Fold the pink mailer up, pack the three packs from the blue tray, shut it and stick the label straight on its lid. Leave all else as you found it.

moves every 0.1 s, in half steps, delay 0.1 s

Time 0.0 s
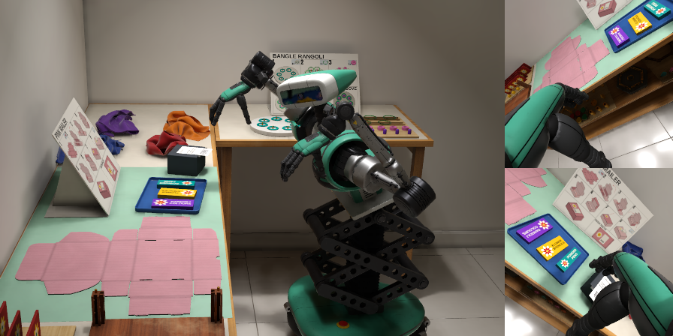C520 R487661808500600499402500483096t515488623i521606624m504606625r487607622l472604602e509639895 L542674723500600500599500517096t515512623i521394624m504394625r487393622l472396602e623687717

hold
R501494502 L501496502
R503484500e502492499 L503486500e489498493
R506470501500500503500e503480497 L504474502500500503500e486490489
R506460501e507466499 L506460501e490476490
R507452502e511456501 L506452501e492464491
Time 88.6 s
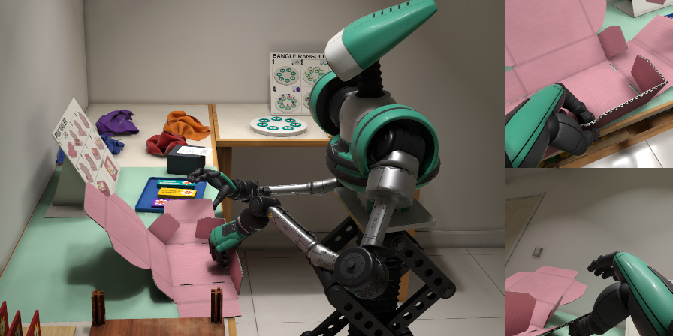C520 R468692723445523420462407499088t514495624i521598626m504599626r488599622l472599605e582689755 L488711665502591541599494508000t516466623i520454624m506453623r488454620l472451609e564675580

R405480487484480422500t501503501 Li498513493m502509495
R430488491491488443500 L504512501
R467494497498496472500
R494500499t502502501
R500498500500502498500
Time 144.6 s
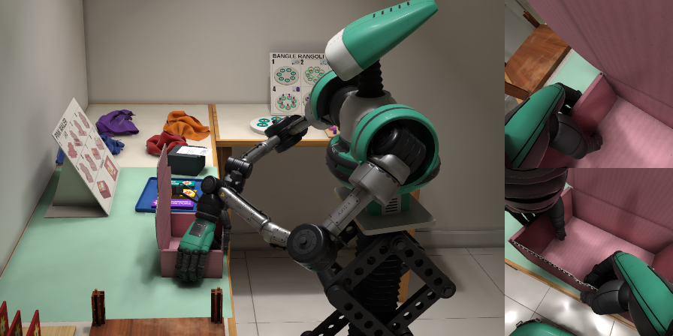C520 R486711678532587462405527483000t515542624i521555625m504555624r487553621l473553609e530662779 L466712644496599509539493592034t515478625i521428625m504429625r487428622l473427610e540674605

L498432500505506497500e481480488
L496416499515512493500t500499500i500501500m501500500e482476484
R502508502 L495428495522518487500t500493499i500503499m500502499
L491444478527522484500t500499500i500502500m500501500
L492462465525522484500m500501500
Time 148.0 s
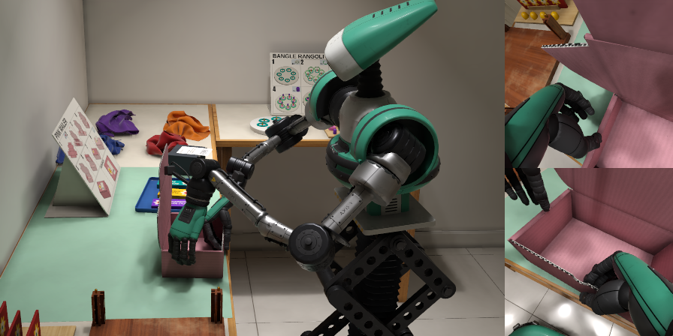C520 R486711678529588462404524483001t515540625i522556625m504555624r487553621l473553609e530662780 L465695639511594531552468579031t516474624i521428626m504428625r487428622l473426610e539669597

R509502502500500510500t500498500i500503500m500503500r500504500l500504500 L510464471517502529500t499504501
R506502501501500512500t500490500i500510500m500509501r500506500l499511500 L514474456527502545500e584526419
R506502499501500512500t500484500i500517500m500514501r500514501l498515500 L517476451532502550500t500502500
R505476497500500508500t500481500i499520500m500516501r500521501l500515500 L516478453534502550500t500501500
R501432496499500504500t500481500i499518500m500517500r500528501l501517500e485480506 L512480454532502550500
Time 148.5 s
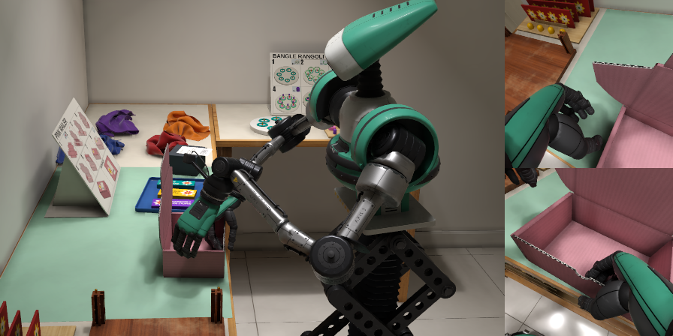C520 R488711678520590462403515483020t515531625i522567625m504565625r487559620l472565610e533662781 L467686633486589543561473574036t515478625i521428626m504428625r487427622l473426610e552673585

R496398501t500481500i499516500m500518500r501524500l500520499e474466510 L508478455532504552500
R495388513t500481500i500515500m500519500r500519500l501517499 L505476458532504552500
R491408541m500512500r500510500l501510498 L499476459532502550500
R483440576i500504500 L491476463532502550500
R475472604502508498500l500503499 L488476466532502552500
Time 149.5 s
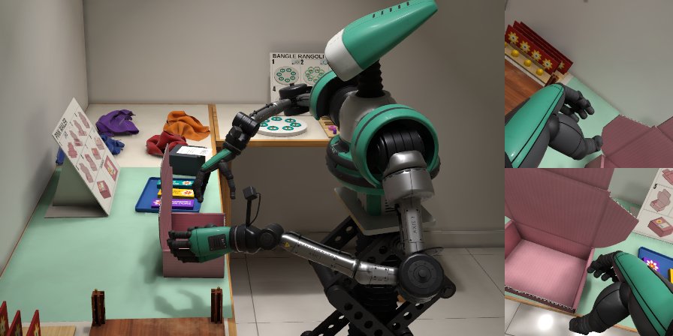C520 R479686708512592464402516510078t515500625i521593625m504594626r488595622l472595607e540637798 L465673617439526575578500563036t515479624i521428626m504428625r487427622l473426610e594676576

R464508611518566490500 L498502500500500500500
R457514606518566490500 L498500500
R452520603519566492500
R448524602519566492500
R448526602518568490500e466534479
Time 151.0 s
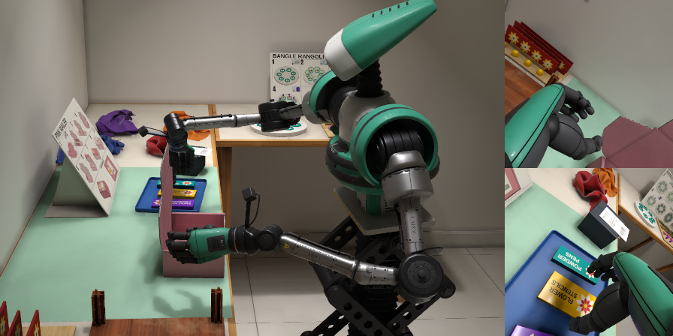C520 R445698777500600499509501600078t515500625i521593625m504594626r488594622l472595607e522648783 L465673617439526575578500563036t515479624i521428626m504428625r487427622l473426610e594676576

R500504498
R497522497
R497538497
R499548496
R500548498
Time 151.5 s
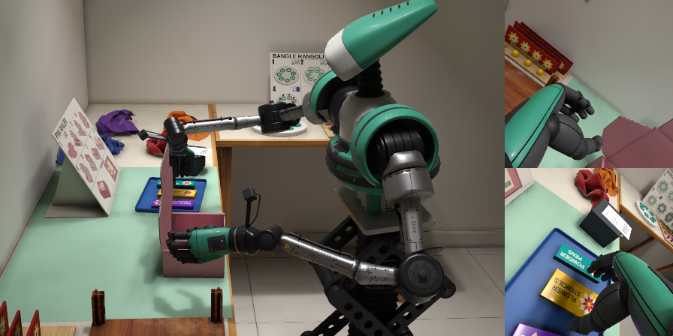C520 R445702776500600500509500600078t515500625i521593625m504594626r488594622l472595607e522650782 L465673617439526575578500563036t515479624i521428626m504428625r487427622l473426610e594676576

R500540498e499508494
R500530500
R500522502
R500522500
R500512500
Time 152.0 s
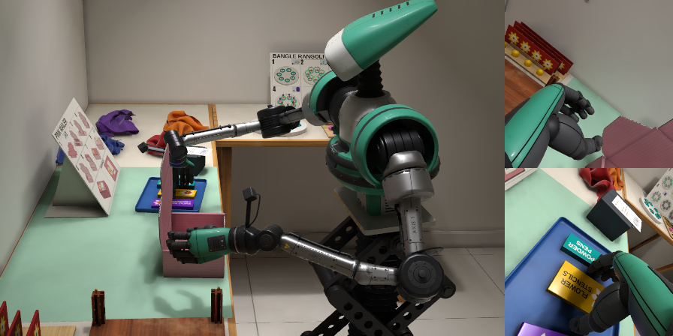C520 R445711776500600500509500600078t515500625i521593625m504594626r488594622l472595607e522652780 L465673617439526575578500563036t515479624i521428626m504428625r487427622l473426610e594676576

hold
hold
Rm500499500
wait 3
Rt500504500i500495500m500495500r500496500l500496502
hold
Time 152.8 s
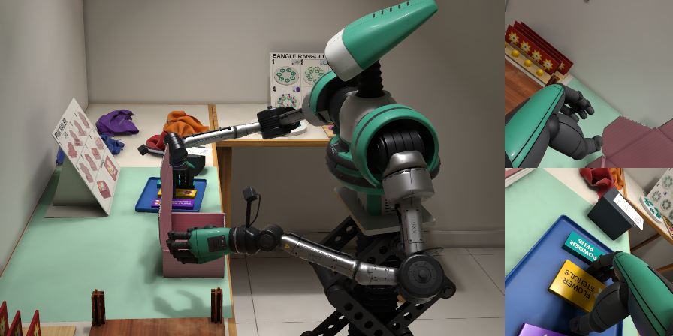C520 R445712776500600500509500600078t515500625i521593625m504593625r488594622l472595607e522653780 L465673617439526575578500563036t515479624i521428626m504428625r487427622l473426610e594676576

Ri500495500m500495500r500496500l500496501
Rt500504500i500495500m500495500r500496500l500495501
Ri500495500m500495500r500495500l500493501
Rt500504500i500495500m500495500r500495500l500493500
Rt500504500i500495500m500495501r500495500l500495500
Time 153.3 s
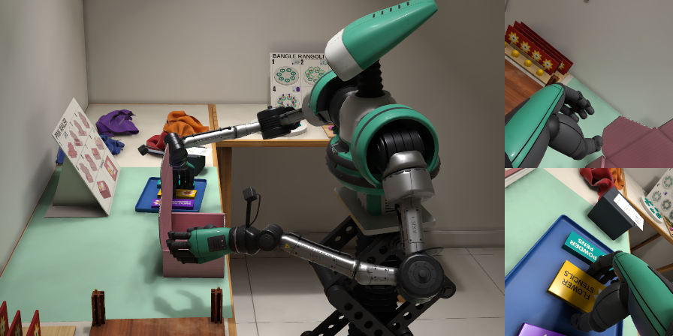C520 R445712776500600500509500600064t515507625i521584625m504587625r488585622l472584609e522653780 L465673617439526575578500563036t515479624i521428626m504428625r487427622l473426610e594676576

Ri500495500m500495501r500495500l500496500
Rt500504500i500495500m500495500r500495500l500494500
Rt500504500i500495500m500495500r500495500
Rt500499500i500501500m500495500r500495500l500495500
Ri500501500m500495500r500500499l500495500
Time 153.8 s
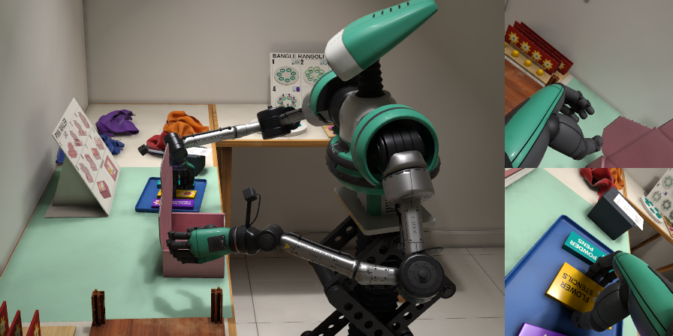C520 R445712776500600500509500600056t515509625i521580625m504581625r488579622l472577609e522653780 L465673617439526575578500563036t515479624i521428626m504428625r487427622l473426610e594676576

Rm500495500r500501500l500495500
Rm500495500l500495500
Rt500506500i500497500m500499500r500499500l500503500
Rt500515499i500493499m500498499
Rt501523498i500489499m500496499r500497500
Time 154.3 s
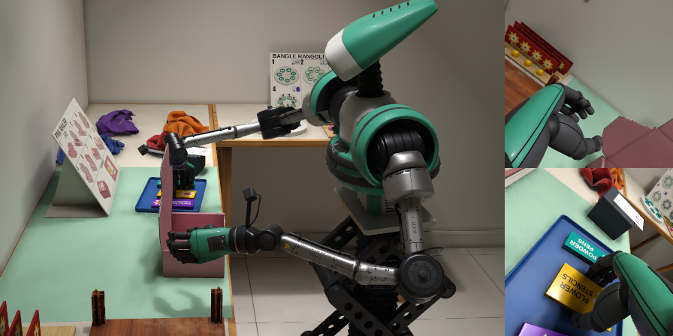C520 R445712776500600500509500600055t515508625i521579625m504578625r488579622l472573609e522653780 L465673617439526575578500563036t515479624i521428626m504428625r487427622l473426610e594676576

Rt501522497m500494499r500497500
Rt501523497i500487499m500491499l500498500
Ri500487498r500496499
hold
Ri500487498
hold
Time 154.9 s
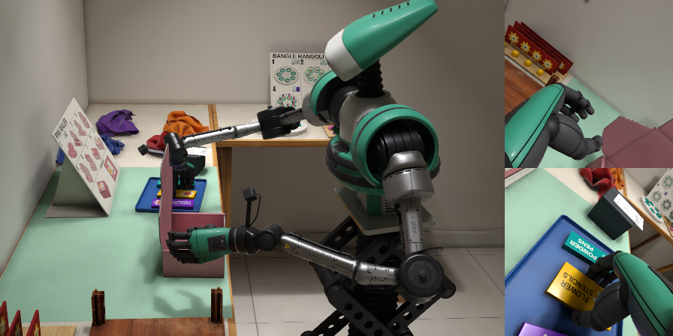C520 R445712776500600500509500600052t516511625i521578625m504578625r487578621l472574609e522653780 L465673617439526575578500563036t515479624i521428626m504428625r487427622l473426610e594676576

R500496500
R500460500
R501418496500496500500
R510396481500484500500
R523408458500466500500t499523496m501492498
R536438432500452500500e529470536
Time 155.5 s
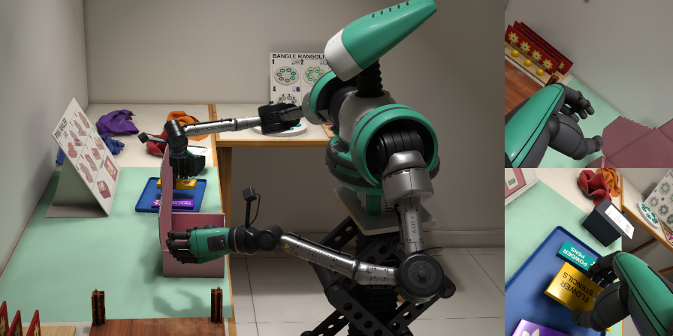C520 R445700775500600500505500600052t516511625i521578625m503578625r487578621l472574609e523649783 L465673617439526575578500563036t515479624i521428626m504428625r487427622l473426610e594676576

R544466414500444500500
R549484402500440498500
R551488400500438498500
R551490400500436498500
R551490402500438500500
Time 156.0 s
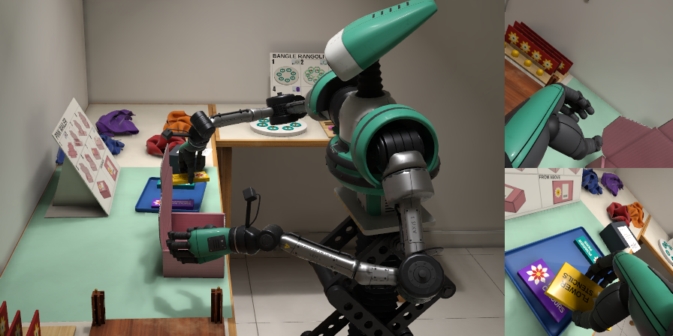C520 R457690754500600500458500591052t516511624i521578625m504578625r487578621l472574609e529644790 L465673617439526575578500563036t515479624i521428626m504428625r487427622l473426610e594676576

R549490400498438500500
R549490401498438498500
R542490398500438498500e493502495
R533490394500438500500
R518492391498438500500
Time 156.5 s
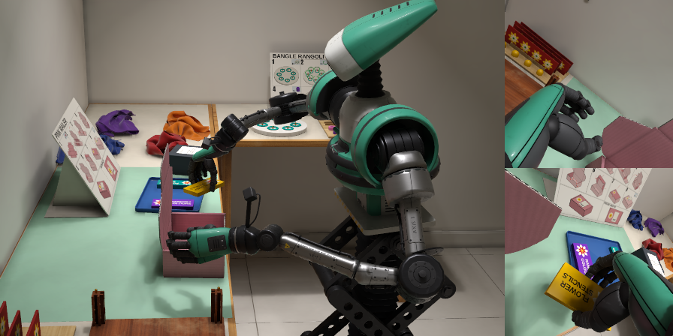C520 R470687730500600501417500556052t516511624i521578625m504578625r487578621l472574609e531644791 L465673617439526575578500563036t515479624i521428626m504428625r487427622l473426610e594676576

R505494390498438498500
R493496391498440500500
R487496390498444500500
R485496391498460500500e446526436
R485496389500480500500e438528418
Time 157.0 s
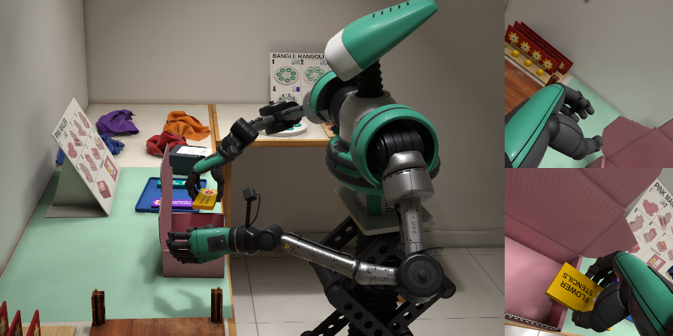C520 R472686703500600500400500507052t516511624i521578625m504578625r487578621l472574609e523650782 L465673617439526575578500563036t515479624i521428626m504428625r487427622l473426610e594676576

R485502391500494500500e439530405
R484514395e449528405
R484546420
R482574449
R484600477
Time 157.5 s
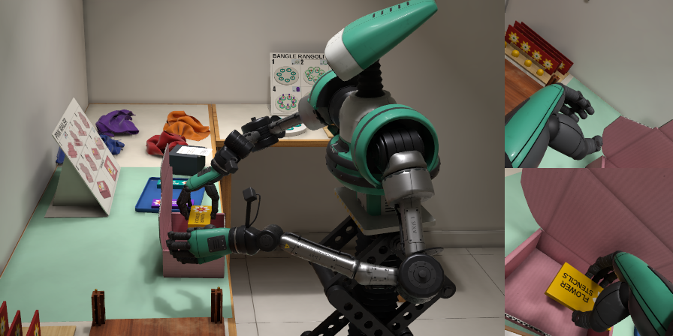C520 R469689676500600501400500498052t516511624i521578625m504578625r487578621l472574609e511657760 L465673617439526575578500563036t515479624i521428626m504428625r487427622l473426610e594676576

R487604495
R493588504e517522504
R497562503e512512506
R498532502
R500512502
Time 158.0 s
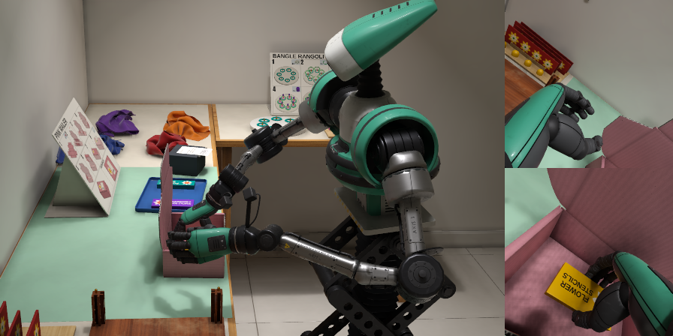C520 R467711673500600500400500498052t516511624i521578625m504578625r487578621l472574609e514664757 L465673617439526575578500563036t515479624i521428626m504428625r487427622l473426610e594676576

hold
hold
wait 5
R502498502t499512499i500494499m500496499r500499500
R504498501t501500500i500499500m500499500r500499500
Rt500499500i500501500m500501500r500501500l500501500
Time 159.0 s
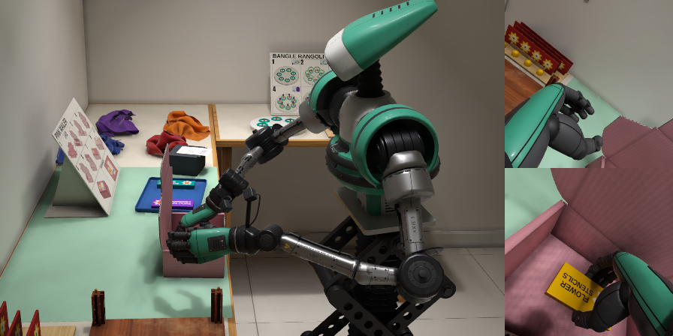C520 R467713674500600500400500498052t516510624i521578625m504578625r487578621l472574609e514664757 L465673617439526575578500563036t515479624i521428626m504428625r487427622l473426610e594676576

R502492500t500499500i500502500m500502500r500502500l500502500
R504454499t500499500i500503500m500503500r500503500l500503500
R508410500t500498500i500503500m500503500r500503500l500504500
R512386508t499494500i500509500m500509500r500509500l500512500
R515392521t499492500i500511500m500512500r500512500l501515499e484464520
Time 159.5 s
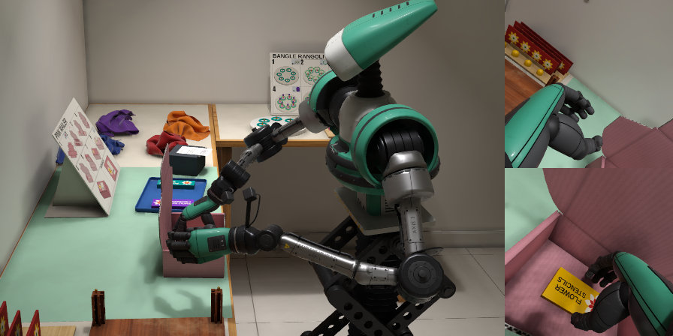C520 R468704674500600500400500498059t516507624i521581625m504581625r487581621l472577609e513662758 L465673617439526575578500563036t515479624i521428626m504428625r487427622l473426610e594676576

R517420556t499495500m500509500
R518452588500504500500
R519482610500524500500l500503499 L500500502
R519496617500548498500t500501500
R519502617502562498500e539484555
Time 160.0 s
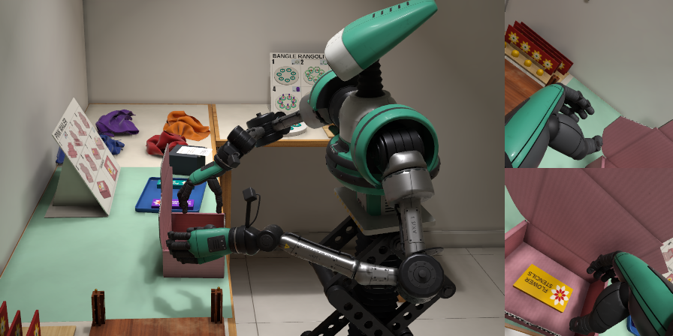C520 R471687689499600499400499504076t515501624i521592625m504592626r487592621l473592608e516655771 L465673617439526575578500563036t515479624i521428626m504428625r487427622l473426610e594676576

R517504617502564498500
R512506616502564498500
R503508618502566498500
R481512613502566500500
R457518606502566500500
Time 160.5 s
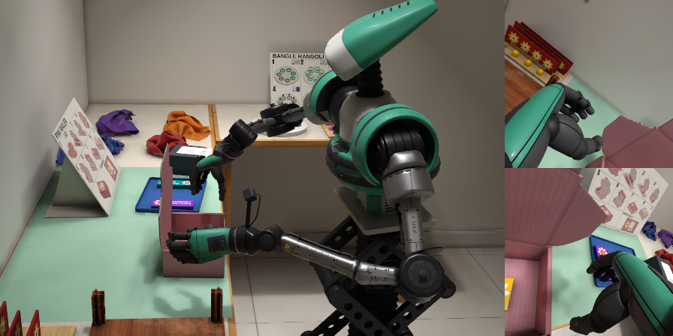C520 R473688718500600499416501555076t515501624i521592625m504592626r487592621l473594608e526651784 L465673617439526575578500563036t515479624i521428626m504428625r487427622l473426610e594675576

R438522596502566500500e493500495
R428524590502566500500e480504484
R424524587502564500500
R424526587500564500500
R424524587500564500500
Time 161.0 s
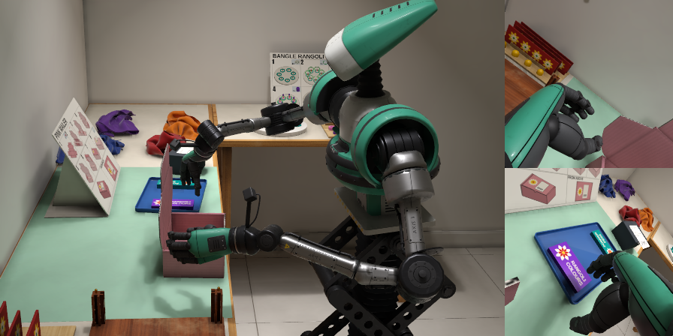C520 R458693742500600500459500591076t515501624i521592625m504592626r487592621l473594608e524651783 L465673617439526575578500563036t515479624i521428626m504428625r487427622l473426610e594676576

R429524582500560500500
R452514552502540502500
R480506521
R498500502
hold
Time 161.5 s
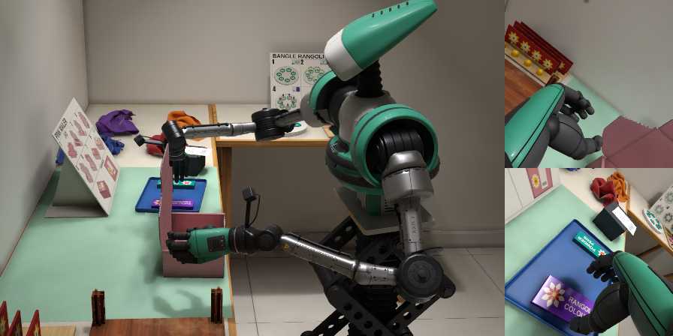C520 R443698757501600500498500600076t515501624i521592625m504592626r487592621l473594608e517653774 L465673617439526575578500563036t515479624i521428626m504428625r487427622l473426610e594676576

hold
R500538500
R500570502
R502568502
R500538500
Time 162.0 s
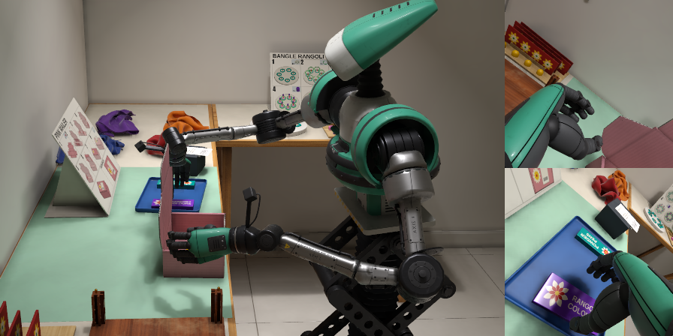C520 R444706757500600500497500600076t515501624i521592625m504592626r487592621l473594608e519656773 L465673617439526575578500563036t515479624i521428626m504428625r487427622l473426610e594676576

R500522500
R500518500
R500512500
hold
hold
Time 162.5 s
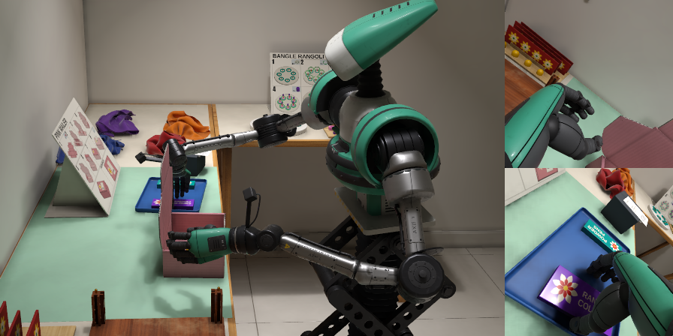C520 R444711757500600500497500600076t515501624i521592625m504592626r487592621l473594608e519657772 L465673617439526575578500563036t515479624i521428626m504428625r487427622l473426610e594676576

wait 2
R500498502
R501498506
R501498514e502490510
R500500518
R501500520
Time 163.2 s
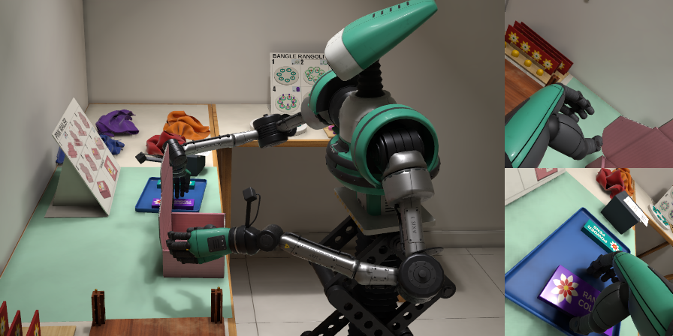C520 R444711758500600500497500600076t515501624i521592625m504592626r487592621l473594608e519657773 L465673617439526575578500563036t515479624i521428626m504428625r487427622l473426610e594676576

R501504512
R501504504
R500506498
R500504498
hold
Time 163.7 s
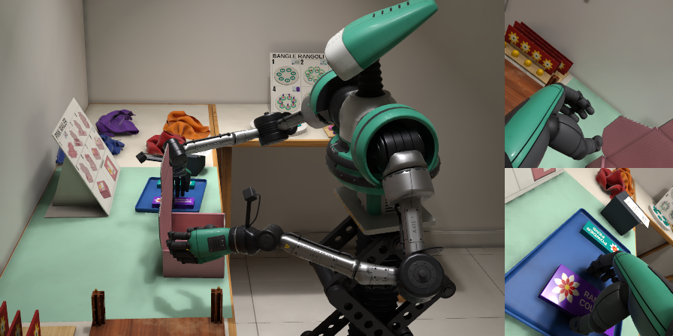C520 R443712761500600500497500600076t515501624i521592625m504592625r487592621l473594608e520656774 L465673617439526575578500563036t515479624i521428626m504428625r487427622l473426610e594676576

R500502500
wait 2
Rt500505500i500495500m500495500r500494500l500491502
hold
Rt500499500i500495500r500495500l500492501
Rt500497500i500495500m500495500r500495500l500495500
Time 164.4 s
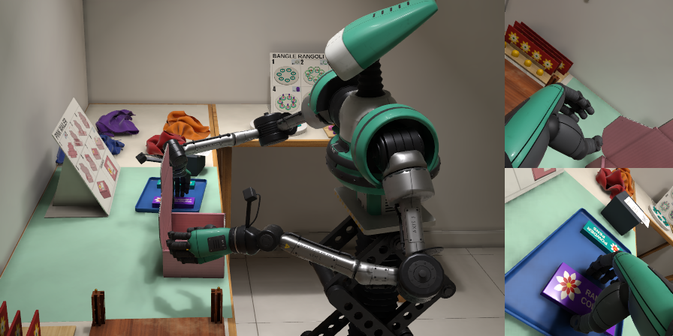C520 R443712761500600501497499600069t515504624i521588625m504589625r487587621l473585609e520656774 L465673617439526575578500563036t515479624i521428626m504428625r487427622l473426610e594676576

Ri500495500m500495500r500495500l500496500
Rt500499500i500495500m500495500r500495500l500496500
Ri500495500m500495500r500495500l500496500
Ri500495500m500495500r500495500l500496500
Ri500495500m500495500r500495500l500496500
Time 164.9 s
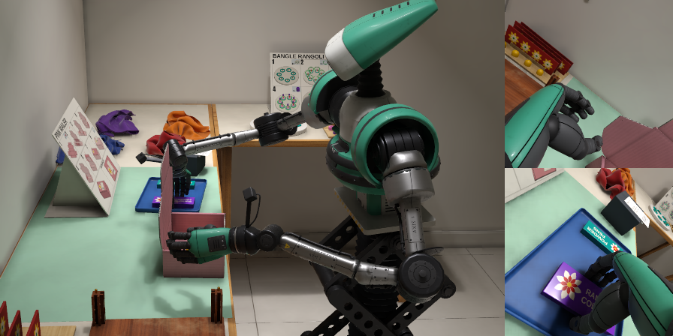C520 R443712761500600500497500600065t515501624i521579625m504583625r487579621l473578609e520656774 L465673617439526575578500563036t515479624i521428626m504428625r487427622l473426610e594676576

Ri500495500m500495500r500495500l500496500
Ri500495500m500495500r500495500l500496500
Ri500495500m500495500r500495500l500496500
Ri500495500m500496500r500495500l500495500
Ri500494500m500496501r500495500l500495500
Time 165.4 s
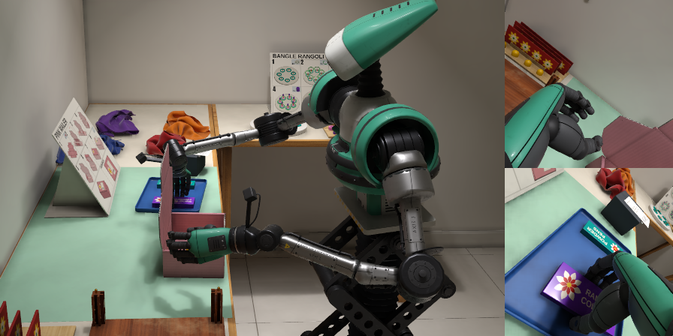C520 R443712761500600500497499600059t515501625i521574626m504576625r487572621l473572609e520656774 L465673617439526575578500563036t515479624i521428626m504428625r487427622l473426610e594676576

Ri500494500m500496501r500495500l500495500
Ri500494500m500495500r500495500l500495500
Ri500496500m500494500r500501500l500495500
Ri500499500m500494500r500501500l500495500
Rm500495500l500495500
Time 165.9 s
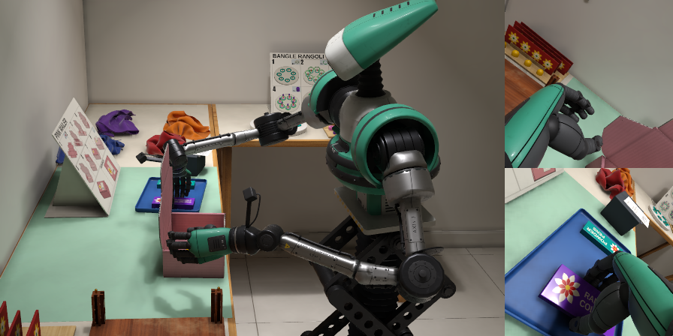C520 R443712761500600501497499600054t515500624i521569626m504569626r487568622l472564609e520656774 L465673617439526575578500563036t515479624i521428626m504428625r487427622l473426610e594676576

Rt500505500i500495499m500499499r500499500l500501500
Rt500514501i500491498m500498499r500498500l500502500
Rt501522500i499487497m500495498r500497499
Rt501524500i499487497m500494498r500497499
Rt501524499i499486496m500493497l500499500
hold
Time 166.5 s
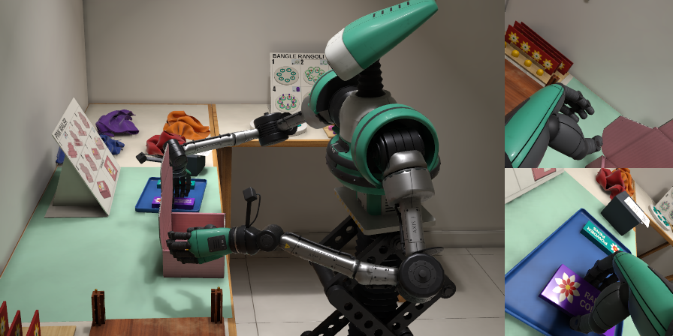C520 R443712761500600500497500600051t515502625i521568626m504568625r487567621l472563609e520656774 L465673617439526575578500563036t515479624i521428626m504428625r487427622l473426610e594676576

Ri500485496
Rm501493498
R502494500
R502456498
R503412495500498500500
R516394480500478500500
R533406457500454500500
R553436435500438500500e534470548
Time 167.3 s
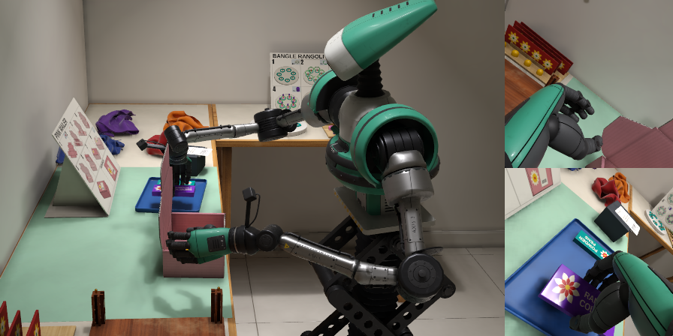C520 R445699759500600500492500600051t515502625i521568626m504568625r487567621l472563609e520653777 L465673617439526575578500563036t515479624i521428626m504428625r487427622l473426610e594676576

R565464417500434498500e535476543
R571480408500432498500
R573484405500430498500
R571484406500430498500
R566486405498432498500
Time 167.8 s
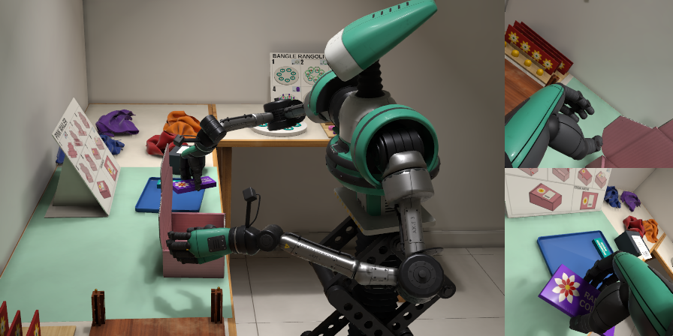C520 R461689740499600501440499580051t515502625i521568626m504568625r487567621l472563609e528648787 L465673617439526575578500563036t515479624i521428626m504428625r487427622l473426610e594676576

R552486398498432500500
R536490389498432500500
R512492384500430500500e469516470
R495494382500432498500e460518460
R487494382500440500500e453522449
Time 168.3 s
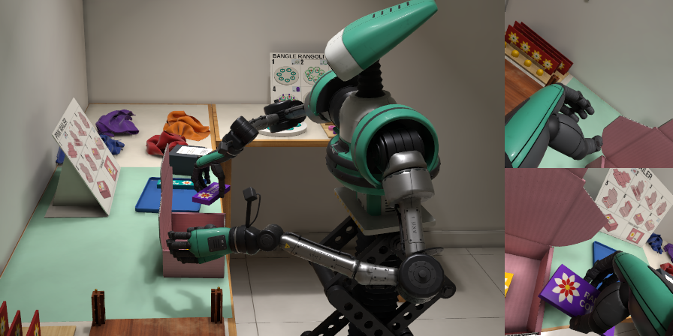C520 R473686714499600500405499533051t515502625i521568626m504568625r487567621l472563609e527649786 L465673617439526575578500563036t515479624i521428626m504428625r487427622l473426610e594676576

R485496382498450500500e449526438
R485498382498470500500e443530421
R482502385e441530405
R479526398
R473558420
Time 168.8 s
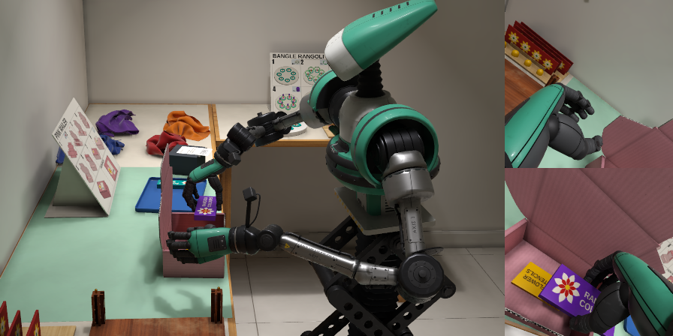C520 R471686685500600500400500498051t515502625i521568626m504568625r487567621l472563609e514656767 L465673617439526575578500563036t515479624i521428626m504428625r487427622l473426610e594676576

R471586455
R472600484498500500500
R480588503
R493564504e511512504
R498532502
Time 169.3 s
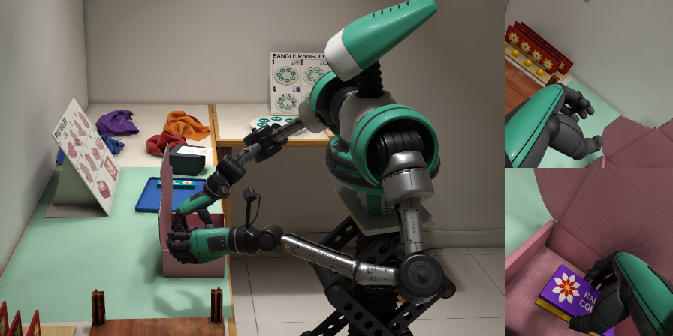C520 R465705674500600500400500498051t515502625i521568626m504568625r487567621l472563609e513663756 L465673617439526575578500563036t515479624i521428626m504428625r487427622l473426610e594676576

hold
hold
hold
R508500500t499518500i499490498m500495499r501498500
R515500501t500506500i500496499m500498499r500499500
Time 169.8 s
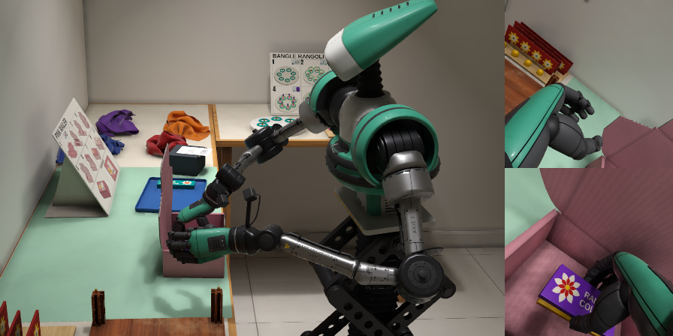C520 R465709674500600500400500498051t515502625i521568626m504568625r487567621l472563609e514664757 L465673617439526575578500563036t515479624i521428626m504428625r487427622l473426610e594676576

Rt500499500i500501500m500501500r500501500l500501500
R506492501t500499500i500501500l500502500
R508456498t500499500i500502500m500502500r500502500l500503500
R513414501t500498500i500502500m500503500r500503500l500503500
R518394514t500495500i500507500m500507500r500508500l500507500
